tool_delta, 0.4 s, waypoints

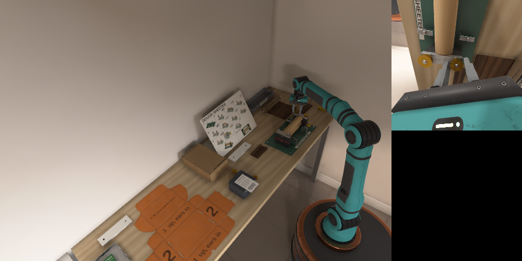R 563 1145 1451, 0 100 0, -92 0 39, 34. Base. Camera 1269, -8 64 76, 99 13 0

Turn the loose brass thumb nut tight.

R500500500499500389500
